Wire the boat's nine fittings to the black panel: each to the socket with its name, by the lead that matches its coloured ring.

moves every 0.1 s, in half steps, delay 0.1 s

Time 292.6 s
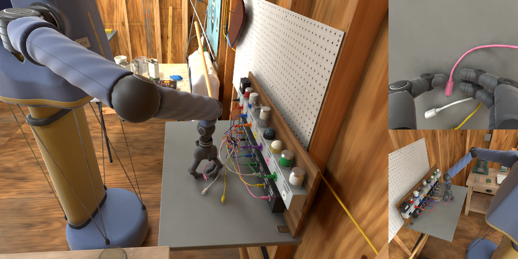C533 R515708470501600496593500538021t500477659i515521660m485521660e462569396

hold
R499498498500508500500
R497498493500514500500
R496498491500514500500
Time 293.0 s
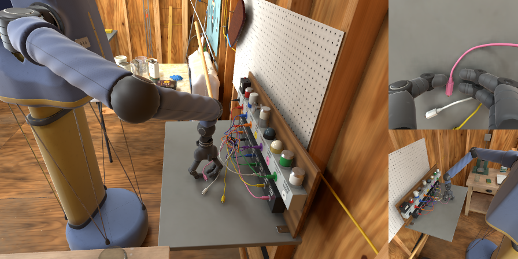C533 R515708469501600496594500534021t500477659i515521660m485521660e461569396

R497498493500512500500
R499498498500508500500
hold
hold
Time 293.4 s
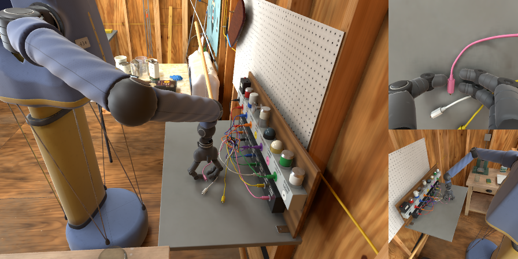C533 R515708468501600496596500527021t500477659i515521660m485521660e460570394

R498498501t500506500i500496501m500496500
R496498499t500507500m500495500
Ri500495500m500495500
Rt500504500i500495500m500495500
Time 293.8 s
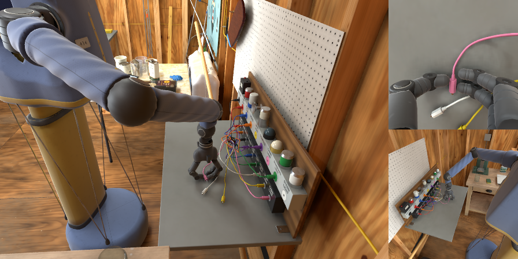C533 R515708467501600496596500527013t500483659i515518660m485518660e459570394

Rt500498500i500495500m500499500
Ri500495500
Ri500495500m500501500
Ri500495500
